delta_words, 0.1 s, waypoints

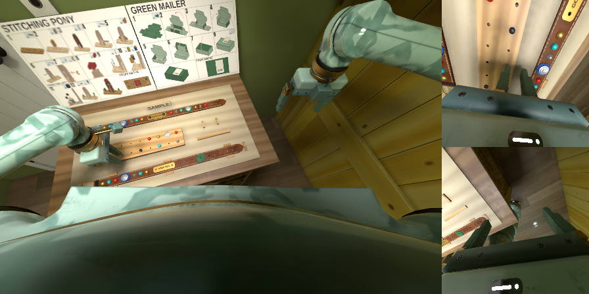R 242 370 298, 0 100 -1, 100 0 -1, 110. L -370 495 179, 1 100 -1, 27 -1 -96, 22. Base. Camera 1398, 0 91 40, 100 0 0

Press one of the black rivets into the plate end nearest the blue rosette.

R right 0 tipaway 1 L left 86 down 2 away 39 tipaway 0 B500500500
